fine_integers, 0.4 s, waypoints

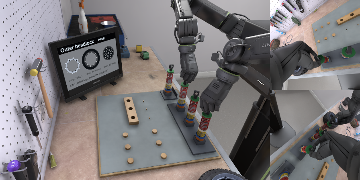R 374 -57 189, 3 -29 -96, -11 95 -29, 8, tips 13 24 104, 13 52 105, 6 37 57, -8 33 51, -18 33 46. L 372 132 189, -26 -11 -96, -89 -36 28, 8, tips 13 -25 105, 13 -53 105, 5 -37 57, -8 -34 51, -17 -33 47. Base. Camera 717 581 601, -16 -81 -57, -98 18 3
37367,-5721,18885,-1836,30875,-4566,836,1267,2367,10421,1278,5230,10522,561,3697,5694,-818,3347,5137,-1755,3344,4646,37152,13202,18865,23967,-16204,-2303,760,1325,-2457,10453,1343,-5297,10530,526,-3658,5690,-787,-3352,5116,-1725,-3303,4654,0,0,0

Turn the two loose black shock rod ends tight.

37411,-5692,18927,14733,28867,-4159,0,1452,4068,9867,1561,3469,9858,564,3696,5381,-818,3347,4937,-1781,3445,4363,37034,13193,18909,12848,-27020,-3723,0,1486,-4339,9847,1650,-3452,9810,526,-3658,5390,-787,-3352,4917,-1725,-3303,4454,14,-15,-1
